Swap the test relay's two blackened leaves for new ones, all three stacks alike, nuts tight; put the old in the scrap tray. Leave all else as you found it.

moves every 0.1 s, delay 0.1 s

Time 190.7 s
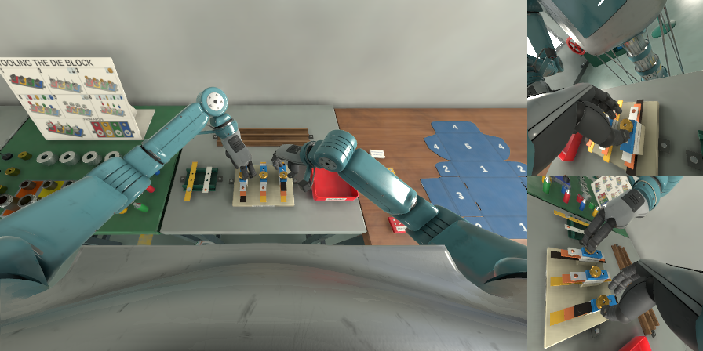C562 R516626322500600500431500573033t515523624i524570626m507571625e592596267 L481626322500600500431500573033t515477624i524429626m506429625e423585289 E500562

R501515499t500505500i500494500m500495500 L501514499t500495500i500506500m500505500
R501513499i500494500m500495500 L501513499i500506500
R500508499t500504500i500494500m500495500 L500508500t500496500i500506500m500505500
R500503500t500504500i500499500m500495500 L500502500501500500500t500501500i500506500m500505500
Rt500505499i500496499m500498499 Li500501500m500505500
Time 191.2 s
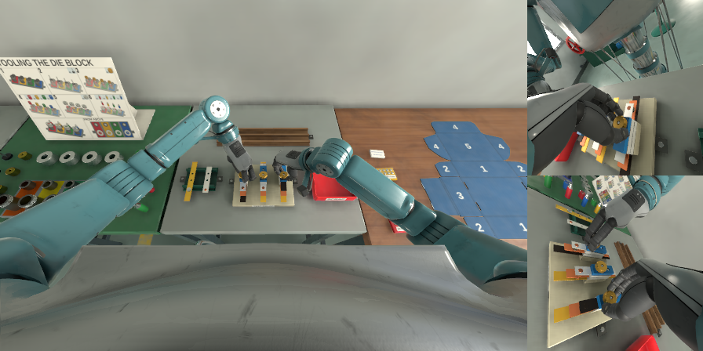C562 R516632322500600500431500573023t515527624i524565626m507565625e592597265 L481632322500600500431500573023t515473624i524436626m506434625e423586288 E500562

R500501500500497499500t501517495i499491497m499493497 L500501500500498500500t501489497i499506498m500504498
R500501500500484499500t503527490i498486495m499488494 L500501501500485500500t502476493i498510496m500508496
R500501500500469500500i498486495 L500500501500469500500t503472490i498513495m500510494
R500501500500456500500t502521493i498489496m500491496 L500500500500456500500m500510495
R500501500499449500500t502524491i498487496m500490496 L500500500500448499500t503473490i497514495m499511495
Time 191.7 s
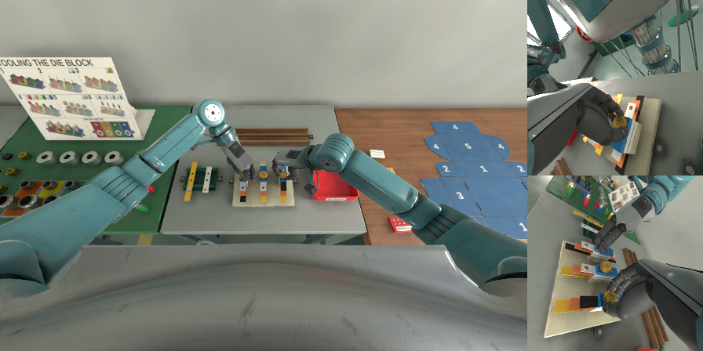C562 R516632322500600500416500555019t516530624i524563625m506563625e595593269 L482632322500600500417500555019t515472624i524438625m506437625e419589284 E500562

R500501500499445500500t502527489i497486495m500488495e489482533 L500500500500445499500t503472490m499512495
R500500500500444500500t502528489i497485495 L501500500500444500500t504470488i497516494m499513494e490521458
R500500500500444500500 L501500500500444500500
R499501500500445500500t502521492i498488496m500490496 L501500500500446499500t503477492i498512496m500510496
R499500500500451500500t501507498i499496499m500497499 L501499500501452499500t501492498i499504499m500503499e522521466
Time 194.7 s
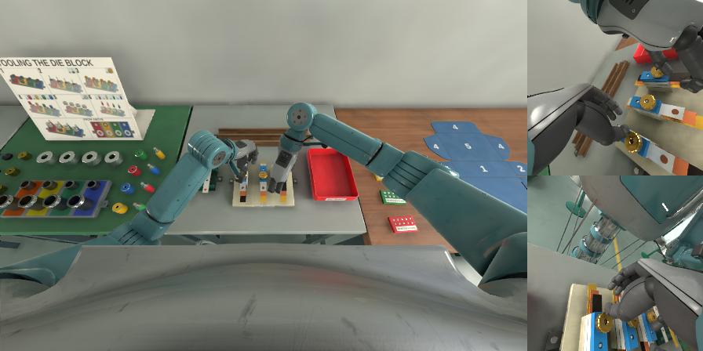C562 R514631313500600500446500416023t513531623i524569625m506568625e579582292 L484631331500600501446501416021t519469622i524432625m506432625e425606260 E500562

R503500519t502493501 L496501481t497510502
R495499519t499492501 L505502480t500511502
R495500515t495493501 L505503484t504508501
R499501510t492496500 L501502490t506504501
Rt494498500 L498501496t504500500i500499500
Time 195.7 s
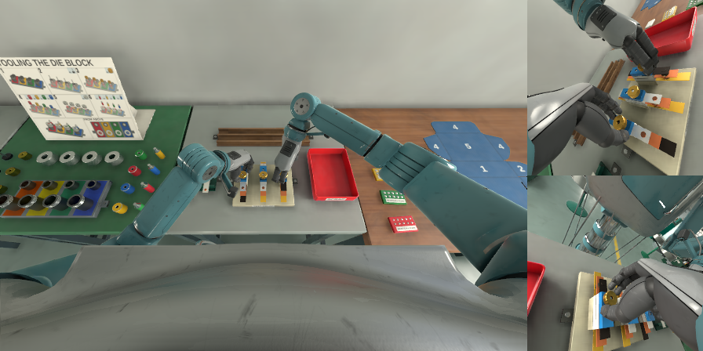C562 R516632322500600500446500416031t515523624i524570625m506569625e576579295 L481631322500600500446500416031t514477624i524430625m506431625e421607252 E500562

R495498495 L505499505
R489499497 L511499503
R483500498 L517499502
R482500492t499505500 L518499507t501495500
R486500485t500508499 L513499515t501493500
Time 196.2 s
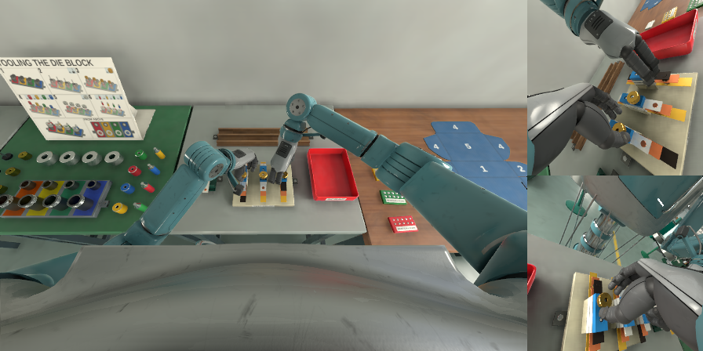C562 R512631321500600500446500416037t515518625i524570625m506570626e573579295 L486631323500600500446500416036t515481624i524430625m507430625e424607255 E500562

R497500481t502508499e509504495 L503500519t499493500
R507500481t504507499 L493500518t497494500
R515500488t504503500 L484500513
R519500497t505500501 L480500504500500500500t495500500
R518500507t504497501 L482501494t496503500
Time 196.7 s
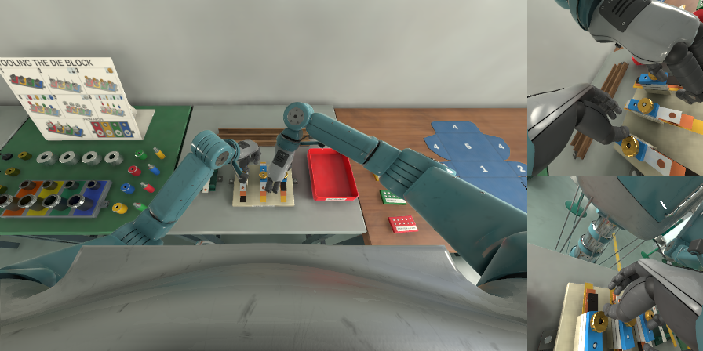C562 R512631313500600500446500416026t514529623i524570625m506570626e577581293 L486630331500600500446500416025t517471624i524430625m507430625e426606260 E500562

R513500514t502495501 L487501485t497506500
R503500519t500493501 L497501481t499508500
R493500519t497492501 L507501481t502509501
R485499513 L516500487t506507501
R480500504t492497500 L520500495t508502501
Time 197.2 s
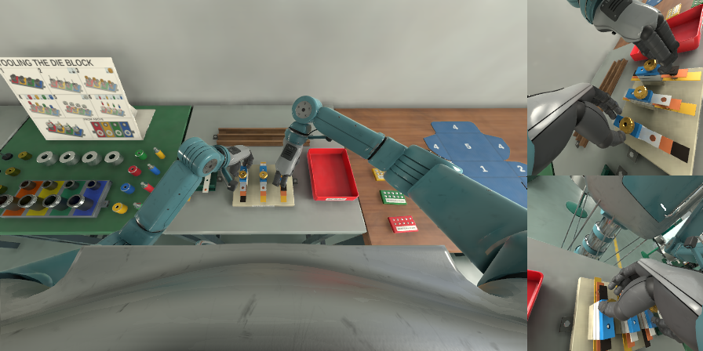C562 R516631319500600500446500416031t522524625i524570625m506570626e577579295 L482630324500600500446500416032t508477624i524430625m507430625e422606255 E500562

R481500493t493502500 L519500506t507497500
R486500485t495507499 L513500514t504494500
R496500481t499508499 L503500518t501494499
R506501481t502509499 L494500518t499495500
R514501488t504506500 L485500512t496497500
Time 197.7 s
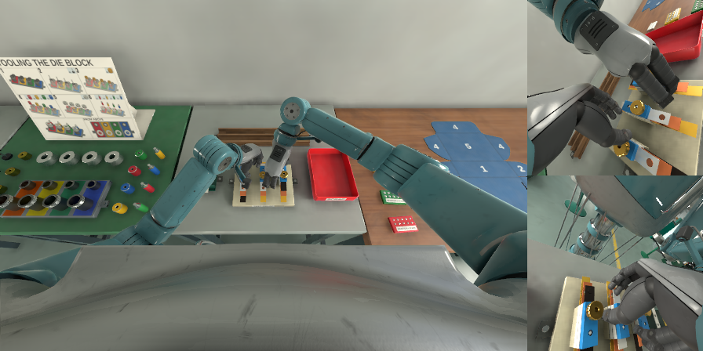C562 R509630316500600500446500416034t510521624i524570625m506570626e574581294 L489630328500600500446500416032t520477624i524430625m507430625e428606259 E500562

R519501497t506501501 L480500503t496500500
R517500507 L482501493t496503500
R513500514t503495501 L487502485t497506501
R503500519t500493501 L497501481t500508501
R495500519t498499501i500497500m500497500 L505501480t502502501i500503500m500502500
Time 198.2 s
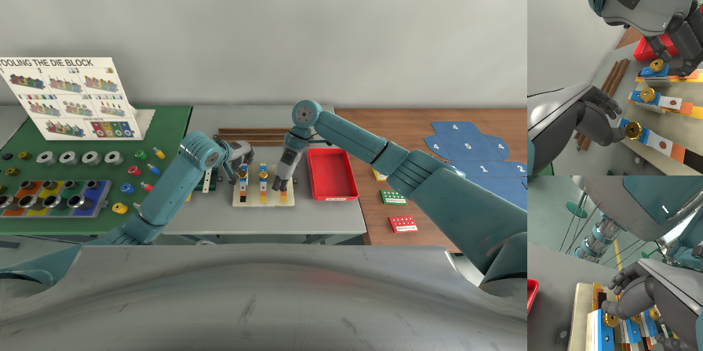C562 R517631315500600500446500416025t518530624i524570625m506570626e580581292 L481630328500600501446501416026t512471623i524430625m507430625e422606257 E500562

R495500515t495504500i500495500m500494500 L505501484t504498501i500505500m500504501
R499501510t495502499 L501501490t504498500i500505500m500504500
R500501504t497501499i500495500m500494500 L498501495i500506500m500505500
Ri500495500m500494500 L499501498i500506500m500506500
Ri500495500m500499499 Li500506500m500502500
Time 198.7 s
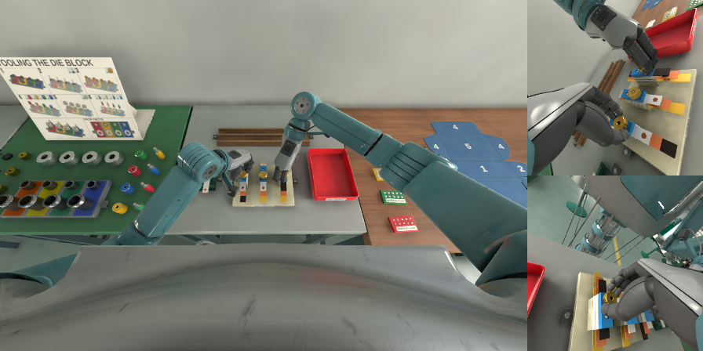C562 R516631322500600500446500416024t516525624i524565625m506565626e576579295 L482631322500600500446500416026t514476624i524436626m507435625e421607253 E500562

Rt499501500i499499500m500498499 Lt501496500i500502499
Rt500507499i499498499m500496498 Lt501491499i499503498m499503498
Rt500512498i499496499m500493498 Lt501487497i499505497m499505497
R500498501t501514497i499494498m500492497 L499499500t501490498i499505498
R500496501t500509498i499496499m500494498 L499497500t500494499i499504499m500504499
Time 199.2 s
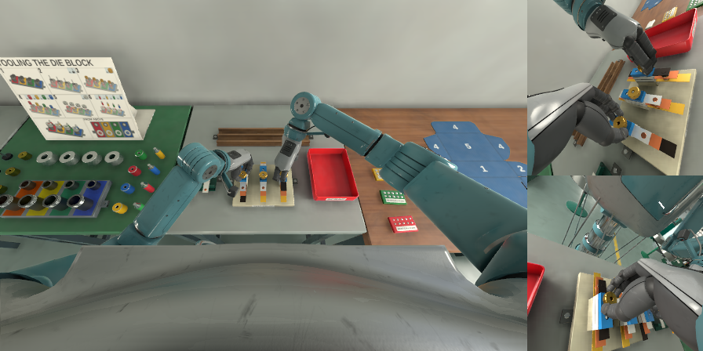C562 R516631321500600500446500416022t516526624i524563626m507563626e576579295 L482631322500600500446500416021t515473624i524438625m506436625e421607253 E500562

Rt500508498 L500496500
Rt500509497i499495498m499493497
Rt500511497i499494498 L500500500
Rt500512497m499492497
R500499500t500511497m500493497 L500499500
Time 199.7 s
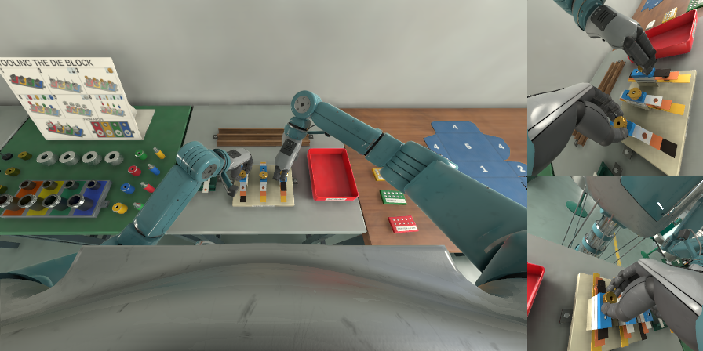C562 R516630322500600500446500416021t516527624i524562625m506563626e576579295 L482630322500600500446500416021t515473624i524438625m506436625e421607253 E500562

R500493500t500509498i499495499m500494498 L500494500t500495499i500503499m500502499
R500487502500501500500t500508498i500496499 L499488501t500496499
R502486508500507500500t499504499i500498499m500496499 L497485507500504500500i500502499
R505488516500515500500 L495487516500509500500t500496499
R510492530500528500500 L490493531500517500500t500496499m500501499
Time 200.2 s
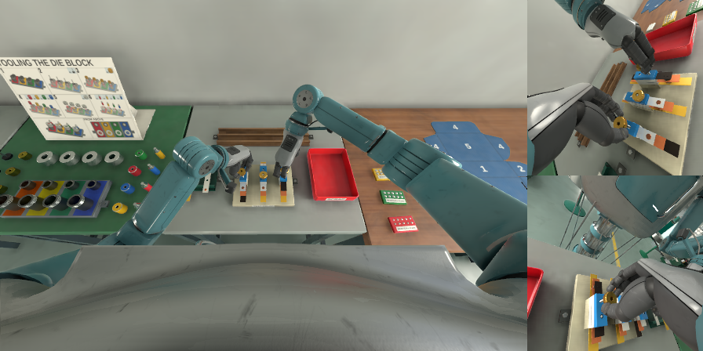C562 R517626323500600500442500418022t516526624i524562625m507563626e577577296 L481625323500600500444500417022t515474624i524438625m506436625e421606256 E500562

R514498541500540500500e516495498 L486499544499523500500i499501500
R516504547500545500500 L483504551499526500500
R516508547500545500500t500506499 L483509550500526500500t500495499i499503500m500503500
R513521538500537500500 L487520538501520499500t500494499i500504499m500504499
R509533528501527500500t500507499 L492533524501513499500
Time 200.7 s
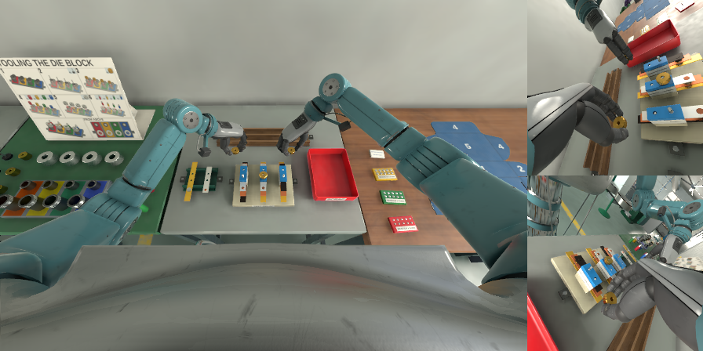C562 R524626344500600499403500474022t515526624i524562625m507563626e583576295 L474626345500600499416499446022t515474624i523437625m506436625e416595276 E500562

R505541515501514500500 L496541511501507500500i500504499
R502542505501505500500 L499541503
R500535500t501506499m499495498 L499533499m500503499
R499524499 L500523499
R499514499 L500513500
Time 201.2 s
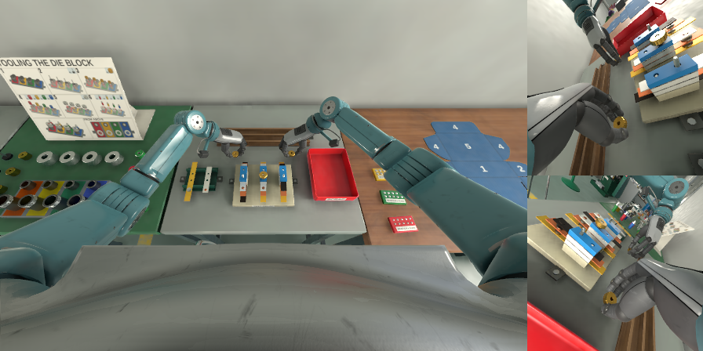C562 R526645352500600500400500500022t515526624i524562625m507563626e578581293 L471645352500600500410500457021t515474624i524438625m506436625e420594279 E500562

R500508500t500504499i500499500m500497499 L500508500t500496499i499502500m500502500
R500504500t500501500m500499500 L500504499t500499500i500501500m500501500
R500502500t500499500i500501500m500501500 L500502499t500501500i500499500m500499500
Rt500499500i500501500m500502500 Lt500501500
Rt500498500i500502500m500502500 Lt500502500i500498500m500498500
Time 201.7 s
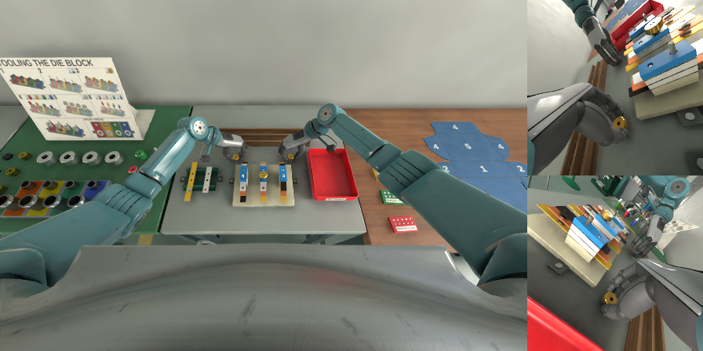C562 R526649352500600500400500500023t516525625i524563625m506563626e576582292 L471649352500600501410501457023t514475624i524438626m506436626e422595278 E500562

Rt500498500i500503500m500503500 Lt500502500i500497500m500497500
Rt500496500i500506500m500506500 Lt500505500i500493500m500494500
Rt500498500i500506500m500506499 Lt501502500i500493500
Rt499500500
hold
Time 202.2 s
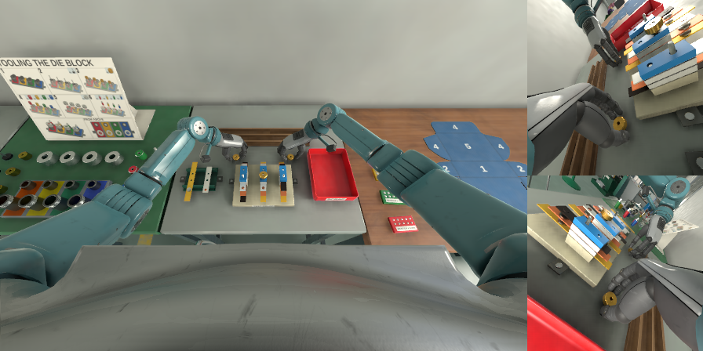C562 R526649352500600500400500499034t516521625i524569625m506570625e576582292 L471649352500600500410500457034t515479624i524430626m506430625e422595278 E500562

R500495500 L500495500t500499500
R500486500 L500486500
R500474499t500501500m500499500 L501474500t500498500i500501500m500501500
R499462498 L501462499500501500500t500499500
R496459490e524491498 L503458490499505500500
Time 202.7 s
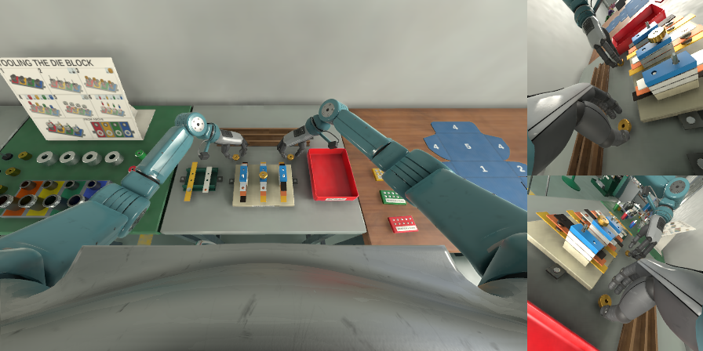C562 R526641352500600500400500499033t515522625i524570625m506571625e581580292 L472641351500600501410500457033t515477624i524430626m506429625e419593279 E500562

R491463476500501500500 L509462476499510500500
R486474462500503500500 L514474461500515500500
R481487450499503500500 L519488450500521500500
R481499450499502501500 L519500451499521500500e498509486
R485507462499502501500 L514508462499516500500
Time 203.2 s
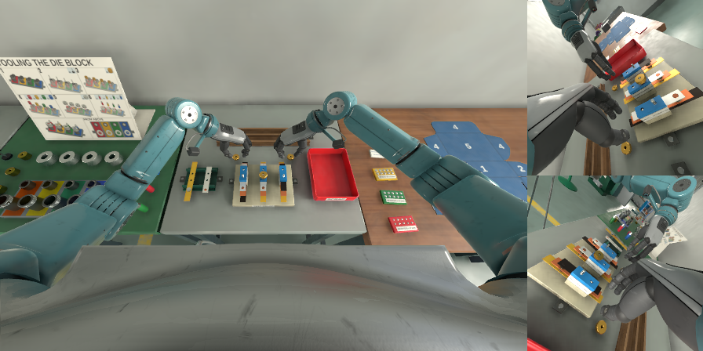C562 R520627336501600501400501503033t515523625i524570625m506570625e592581287 L477627336500600501402500478032t515477624i524430626m506430625e414594276 E500562

R491514478 L509514477499510500500
R496518491 L504519491
R499517498500500500500t500506500i500496500m500496500 L501518498t500495500i500506500m500505500
R500512500 L500512500
R500506500i500496500m500495500 L500506501t500495500i500506500m500505500
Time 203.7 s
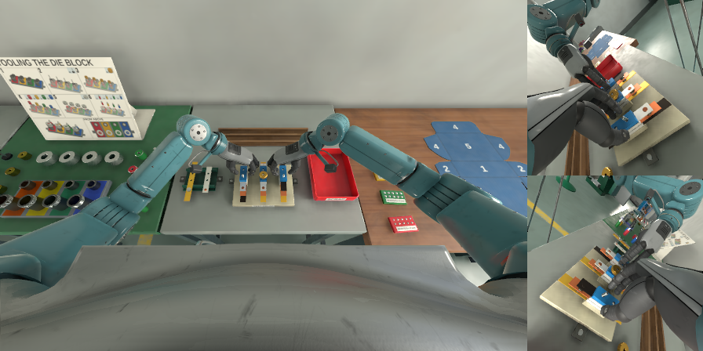C562 R516634325500600500400500505031t515524625i524570625m506570625e594586280 L482634325500600500400500494030t515476624i524431626m506431625e415597271 E500562

R500502500t500505500i500496500m500495500 Lt500495500i500506500m500505500
Rt500500499i500496500 Lt500501500i500504500m500505500
Ri500496500m500501500 Lt500497499i499502499m500501499
Rt500503499i499500500m500499499 Lt500492498i499502499m500502499
R500497500t501508499i499500500m500498499 L499498500i499502499
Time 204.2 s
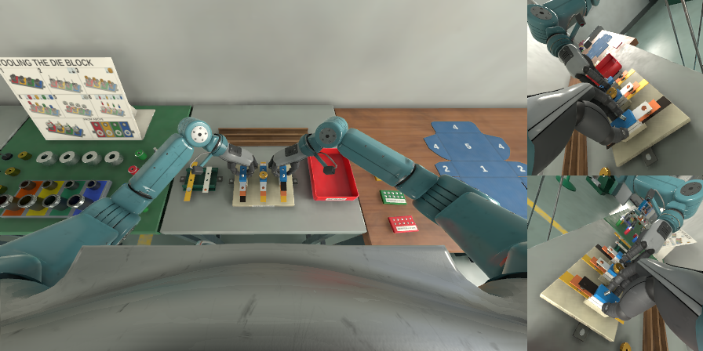C562 R516635325500600500400500505022t515527624i524564625m506565625e594586280 L482635325500600500400500494021t515474625i524438626m506437626e415597271 E500562

R500492500t501510498i499499499m500496499 L500492499t501492498i499504499m500503499
R500486500t500508499i500497499 L500485500
R500480500 L500480500
R501480496 L500480496
R502483488 L499483488
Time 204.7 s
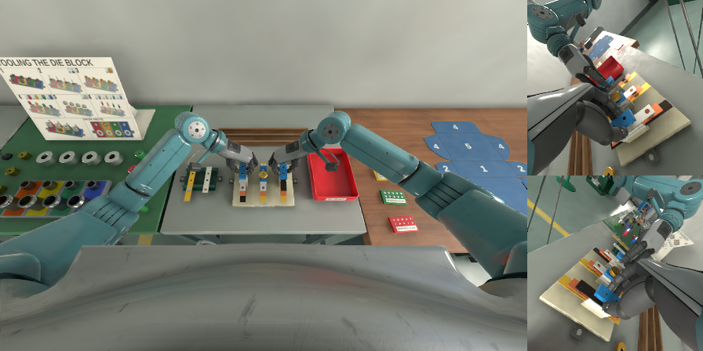C562 R516629325500600500400500505020t515530625i524565625m506565625e595584281 L482628325500600500400500494020t515472624i524437626m507436626e414596273 E500562

R505489473 L498489473
R509496457 L497495456
R512501446 L496501445
R513503441 L496504441e482508458
R511512447 L497512447
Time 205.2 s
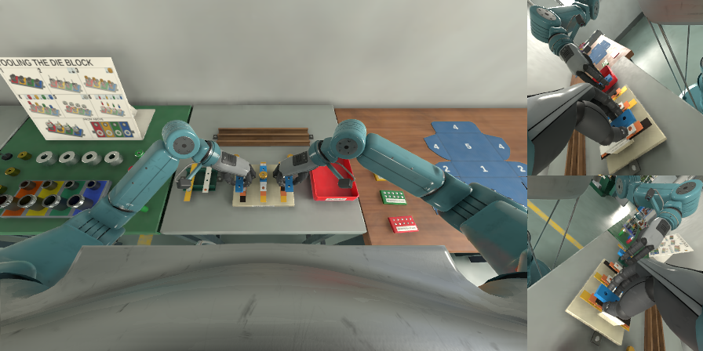C562 R520625308500600501400500505020t515530625i524565625m506565625e605584273 L480625308500600500400500494020t515472624i524437626m507436626e407598263 E500562

R508526460 L498526460
R505537476 L498537476
R503542490 L499542490
R501539498 L500539498
R500530500 L500530500
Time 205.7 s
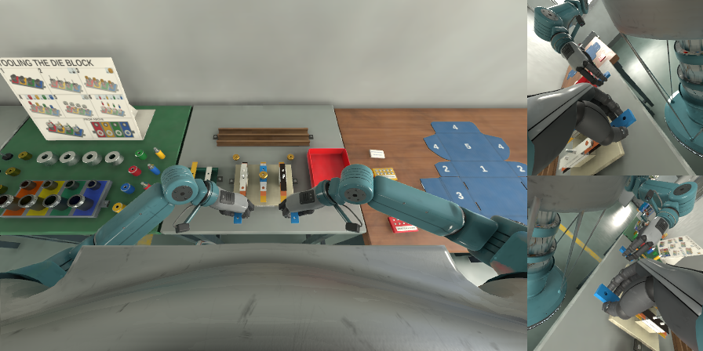C562 R524640290500600500400500505020t515530625i524565625m506565625e611586258 L479640289500600500400500494020t515472624i524437626m507436626e402601245 E500562

R500519500 L500519501
R500511500 L500511500
R500506500t500503499i500499500m500498499 L500506500t500497499i500502499m500502499
R500503500t499500500i500499500m500499500 Lt499500500i500501500m500501500
Rt500499500i500501500m500501500 L500501500t500501500i500499500m500499500
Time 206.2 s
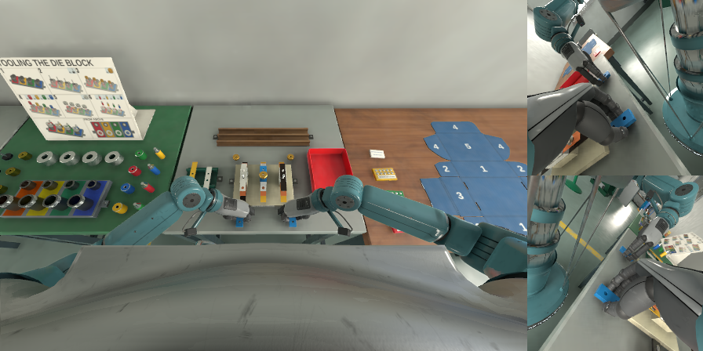C562 R524650289500600500400500505021t515529625i524565625m506565625e609589257 L479650289500600500400500494020t515472624i524437626m507436625e403601243 E500562

Rt500498500i500502500m500502500 Lt500501500i500498500m500498500
Rt500498500i500503500m500503500 Lt500502500i500497500m500497500
Rt500497500i500503500m500503500 Lt500502500i500496500m500496500
Rt500493500i500504500m500504500 L500497500t500505500i500492500m500493500
Rt500493500 L500490500i500492500
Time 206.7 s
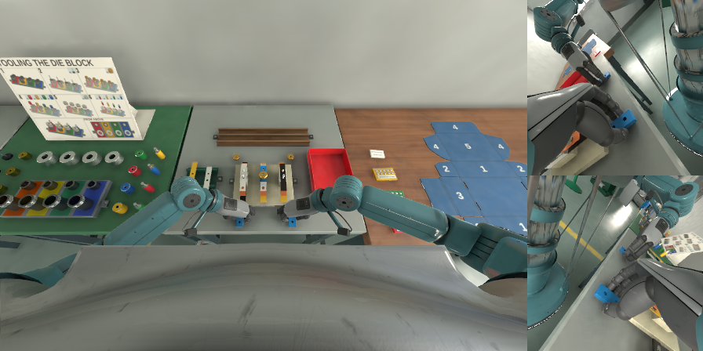C562 R524650289500600500400500505026t515527625i524568625m506568626e609589257 L479650289500600500400500494026t515475624i524435625m507433625e403601243 E500562

Rt500494500 L500481501t500502500i500496500m500497500
L500471500m499500500e499499505
Rt500501500 L500470500t500499500i500502500m500501500
Rm500501500 L500477500
L500486500i500501500
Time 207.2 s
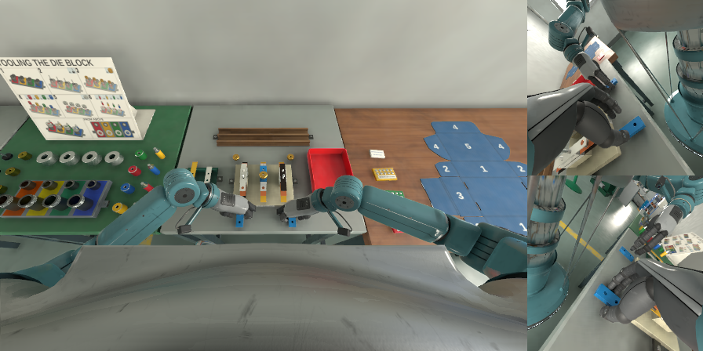C562 R524650289500600500400500505035t515521625i524571625m506571625e609589257 L479639289500600500400500494034t515478624i524428625m506428625e402601245 E500562

hold
Rt500501500
hold
Rt500502500
Lt500501500i500498500m500501500
Lt500508502i499490502m499510494
Rm500499500 Lt500520502i496477502m498524477
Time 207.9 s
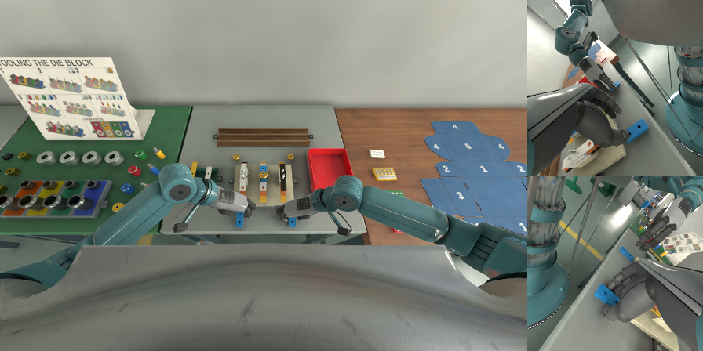C562 R524650289500600500400500505033t515523625i524571625m506572625e609589257 L479635289500600500400500494033t515477624i524429625m507429625e402600246 E500562

Rt500500499 Lt500529500i494474500m499524462
Lt501527497i493477496m498515462
Li494486496m500505473
Rt500499500 Li498493498m501502490
Li499497499m501501494
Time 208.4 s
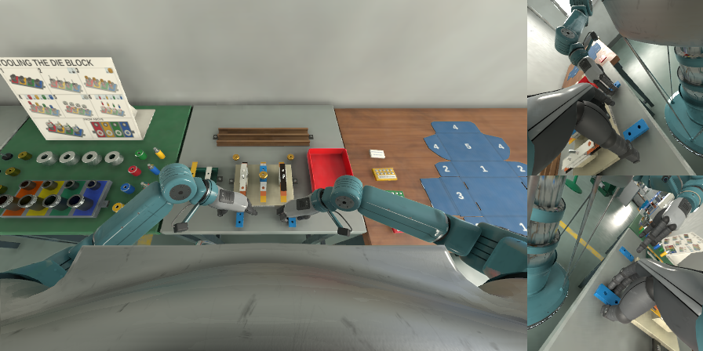C562 R524650289500600500400500505032t515524624i524571625m506571625e609589257 L479635289500600500400500494068t515510624i517397625m505456581e402600246 E500562

hold
R500497500500499500500 L500495500t500495501i499505501
R500491500 L500488500t499489502i499511502
R500481500500498500500 L500481502t500487501i500511501
R500471500500497500500 L500478506501500500500t500489499i500512496
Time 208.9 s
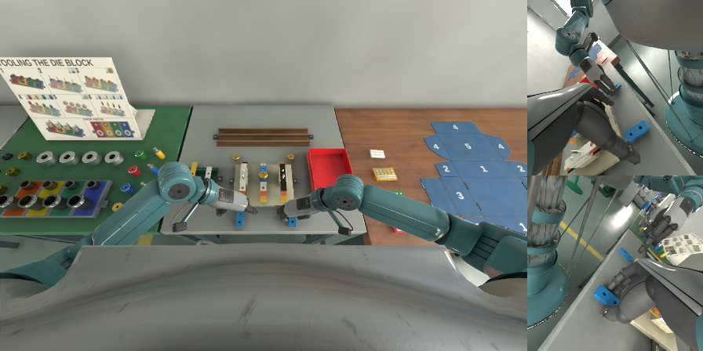C562 R524648289500600500400500504033t515523624i524571625m506571625e610588257 L479633289500600500400500494064t515507624i515400625m506457575e402600247 E500562

R500470500500497500500 L501482508t500490494i500511491
R500477500500498500500 L501491510501501499500t499489487i500512484
R500486500 L501498511t500489484i501511486
R500494500499499500500 L501500510t501490487i501510491
L501500510501501500500t501489493i501510497
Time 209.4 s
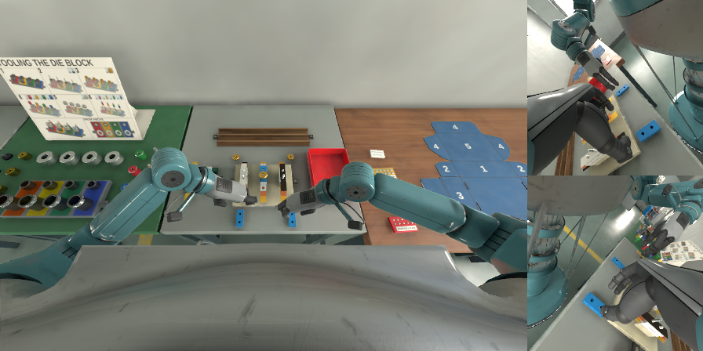C562 R524636289500600501400500500033t515523624i524571625m506571625e612584260 L480626294501600501400501495034t515488613i516421610m506457575e402599252 E500562

L501500511t501490497i500505499
L501500510501500499500t501496499i501505500
L501500510501500499500t501498500i501505500
L501500510502501500500
L501500510t500499500i500502500
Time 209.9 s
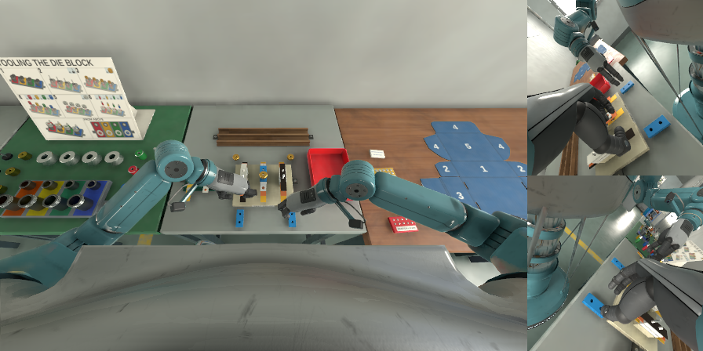C562 R524635289500600500400500499033t515523624i524571625m506571625e612584261 L480626299502600503400502496018t517477606i517431608m506457575e404599256 E500562

L501500510t500497500
L501500511501501499500
L501500511t500499499i500503499m500500499
L501500510501500500500t500499500i500501500
L501500510501500500500t500499500i500501500
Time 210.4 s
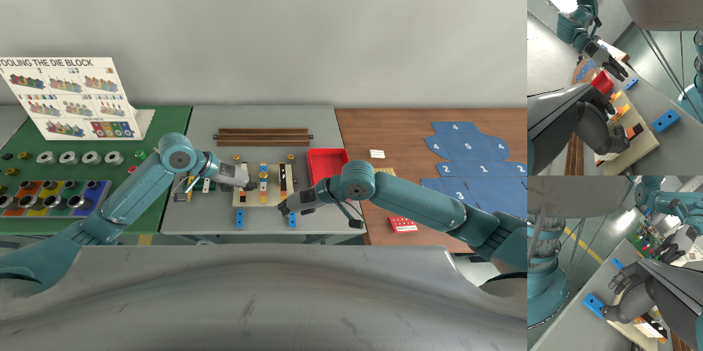C562 R524635289500600500400500499033t515523624i524571625m506571625e612584261 L481626305502600505400502497013t517474606i517434607m506457574e405599259 E500562

L501500510501501500500t500497499i500503499m500500498
L501500510t500499500i500499500m500499501
L501500510501500499500
L501500510502500499500
L501500511
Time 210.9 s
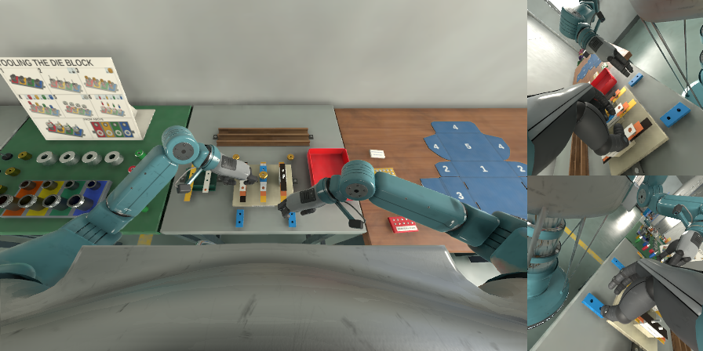C562 R524635289500600500400500499033t515523624i524571625m506571625e612584261 L481626310503600506400503498011t517472606i518434607m506456574e407598263 E500562

L501502511501501500500
L501504510501501500500
L500513508e505504498
L500525505
L501530502
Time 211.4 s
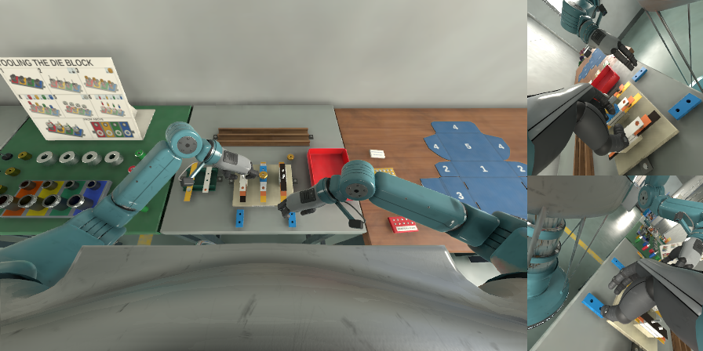C562 R524635289500600500400500499033t515523624i524571625m506571625e612584261 L482628316503600508400503499012t517472606i518434607m506456574e409598265 E500562

L500526500
L500518500
L500510500
L500505500
hold
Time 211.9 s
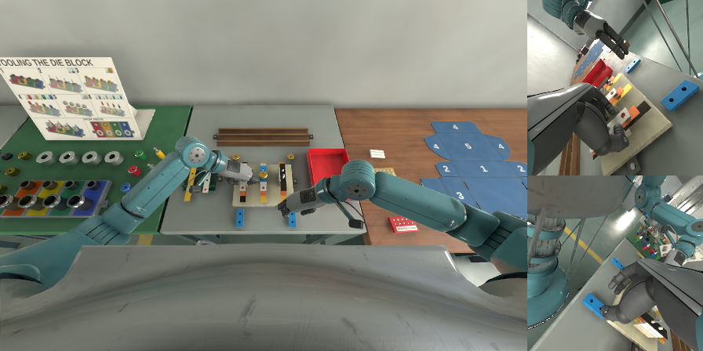C562 R524635289500600500400500499033t515523624i524571625m506571625e612584261 L482640317503600508400503499012t517472606i518434607m506456574e411600262 E500562

hold
Lt500498500i500502500
Lt500495500i500505500
hold
Li501505500
Lt500503500i500501500
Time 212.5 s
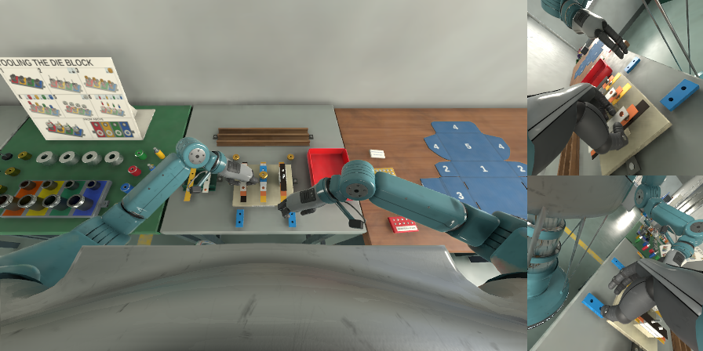C562 R524635289500600500400500499033t515523624i524571625m506571625e612584261 L482640317503600509400503499007t517469606i518437608m506456574e411600262 E500562

Lt500501499i500502499m500500499
Lt500499498i500502498m500500497
Lt501498499
Lt501497499i501503499m500500497
Lm500500497
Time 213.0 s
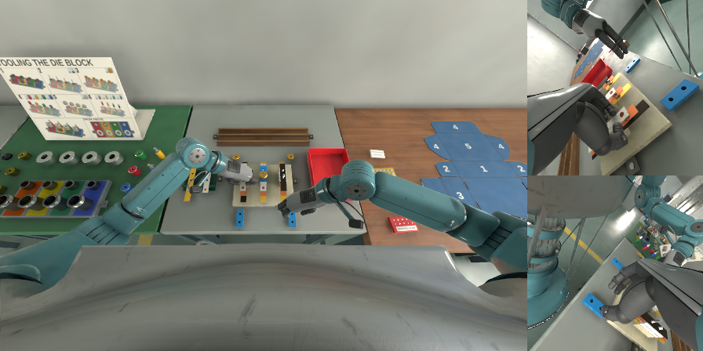C562 R524635289500600500400500499033t515523624i524571625m506571625e612584261 L482640317503600509400503499007t517469606i518438607m506456572e411600262 E500562

Lm500500497
Li500504499m500500497
L500498500m500500497
L500495500
L500489500m500500497
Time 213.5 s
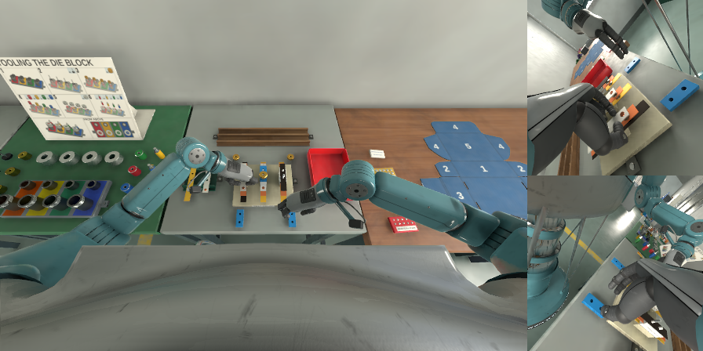C562 R524635289500600500400500499033t515523624i524571625m506571625e612584261 L482640317503600508400503499006t518468606i518438608m506456567e411600262 E500562

R500499500t500499501 L500485500
R500492500t500503500i499498500m500498500 L499482500
R499484501t500501500i500499500m500499500 L498480499
R493481506 L493482495
R486482511500501500500t500499500i500501500m500501500 L486486490
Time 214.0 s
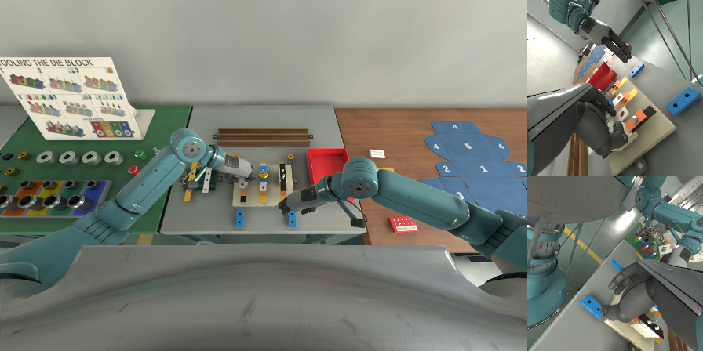C562 R524632290500600500400500499031t515524624i524570625m506570625e612584262 L481632316503600509400503499006t518468606i518438608m506456565e409599264 E500562

R473489522 L473493480498500500500
R462496532500501500500 L461498472497500501500
R455499537500502500500 L454500467496501501500e461486464
R453500539 L451501465496500501500
R453500540501502500500 L452504465496500501500
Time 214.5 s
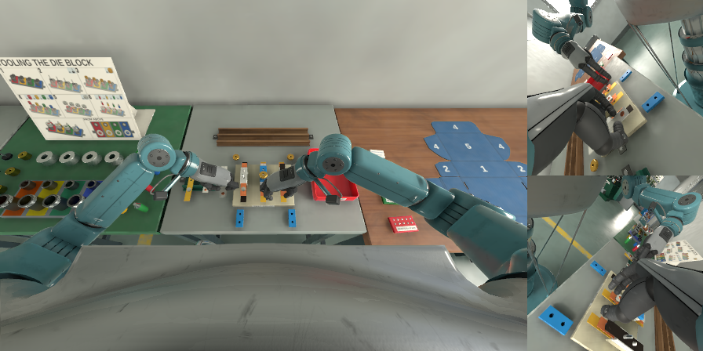C562 R508627303500600500400500501032t515523624i524570625m506570625e596589275 L465628304502600505400502499006t518468606i518438608m506456565e395594252 E500562

R453500540 L456509467497500501500
R457500536501502500500 L466521475498500501500
R464502530 L477533484498501501500t499499499i501505497m500499500
R477512520501501501500 L489541492
R489522511 L497542497
